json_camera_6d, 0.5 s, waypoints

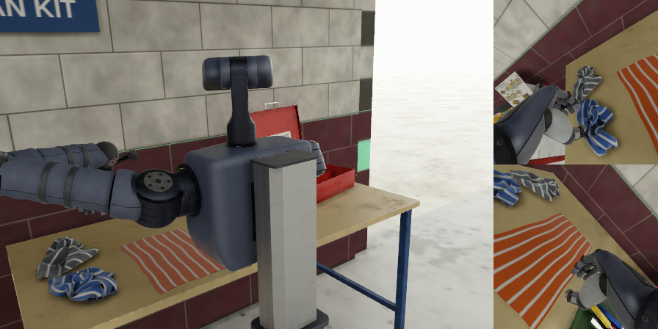R -130 220 1418, 4 97 26, -74 -14 66, 32, tips 15 24 124, 21 70 125, 4 71 125, -13 71 121, -28 73 109. L -458 143 1234, 4 97 25, 78 13 -62, 31, tips 15 -24 124, 21 -69 125, 4 -70 125, -12 -71 122, -28 -73 109. Base. Camera 697, -4 -97 -25
{"right": {"position": [-0.130, 0.220, 1.418], "rotation": [-0.668, 0.218, -0.711, -0.742, -0.139, 0.655], "gripper": 0.032, "thumb": [0.015, 0.024, 0.124], "index": [0.021, 0.070, 0.125], "middle": [0.004, 0.071, 0.125], "ring": [-0.013, 0.071, 0.121], "little": [-0.028, 0.073, 0.109]}, "left": {"position": [-0.458, 0.143, 1.234], "rotation": [0.630, -0.221, 0.745, 0.776, 0.132, -0.617], "gripper": 0.031, "thumb": [0.015, -0.024, 0.124], "index": [0.021, -0.069, 0.125], "middle": [0.004, -0.070, 0.125], "ring": [-0.012, -0.071, 0.122], "little": [-0.028, -0.073, 0.109]}, "base": [0.000, 0.000, 0.000]}

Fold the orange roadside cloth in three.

{"right": {"position": [-0.111, 0.283, 1.407], "rotation": [-0.656, 0.219, -0.722, -0.753, -0.137, 0.643], "gripper": 0.032, "thumb": [0.015, 0.023, 0.124], "index": [0.021, 0.071, 0.125], "middle": [0.004, 0.071, 0.125], "ring": [-0.013, 0.071, 0.121], "little": [-0.028, 0.072, 0.109]}, "left": {"position": [-0.332, 0.254, 1.308], "rotation": [0.935, -0.128, 0.331, 0.352, 0.222, -0.909], "gripper": 0.031, "thumb": [0.015, -0.023, 0.125], "index": [0.021, -0.070, 0.126], "middle": [0.004, -0.070, 0.125], "ring": [-0.012, -0.071, 0.122], "little": [-0.027, -0.073, 0.109]}, "base": [0.000, 0.000, -0.001]}
